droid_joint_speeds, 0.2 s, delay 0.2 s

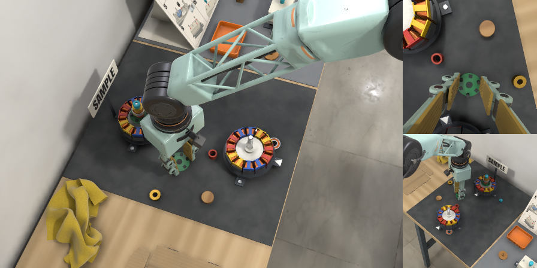R joints -14 62 67 0 51 -141, 991 232 30, 0 0 -100, 43 90 0, 45. Torso joints 165. Camera 731 649 1131, 19 -41 -89, -94 -33 -5

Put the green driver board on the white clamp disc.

[0.00, -0.05, 0.02, 0.00, 0.03, 0.02, 0.79, 0.000]
